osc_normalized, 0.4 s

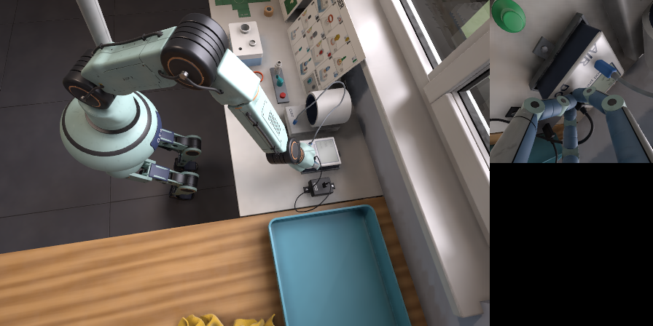R 613 -111 66, 56 21 -80, 76 27 59, 0, tips 0 -1 142, 11 4 146, -11 4 146. Base. Camera 352 -428 913, 2 33 -94, 100 2 3

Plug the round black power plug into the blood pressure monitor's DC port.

[0.002, 0.001, 0.054, 0.000, 0.000, 0.000, 0.75, 0.000, 0.000, 0.000, -0.004, 0.010, -0.006, 0.005, 0.006, 0.002, 0.000, 0.000, 0.000]
